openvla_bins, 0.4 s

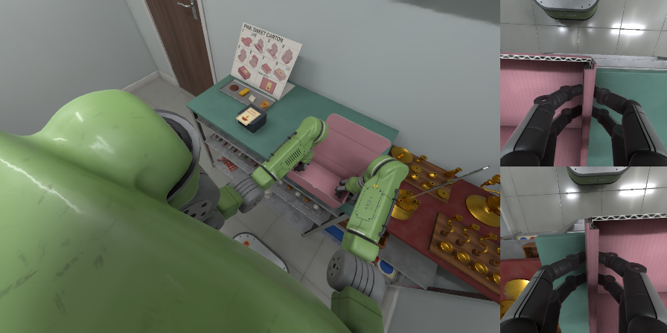R 411 127 714, 4 45 89, -76 -57 32, 3, tips 19 -1 145, 18 19 144, -18 19 144, -18 0 143. L 218 -8 784, 3 45 89, -78 -55 30, 3, tips 19 13 145, 18 -6 146, -18 -7 145, -18 12 146. Base. Camera 1512, 0 -50 -87

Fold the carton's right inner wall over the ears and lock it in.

122 94 124 128 128 128 0 128 128 128 128 128 128 128 128 128 128 128 128 114 98 134 128 128 128 0 128 128 128 128 128 128 128 128 128 128 127 126 128 128 128
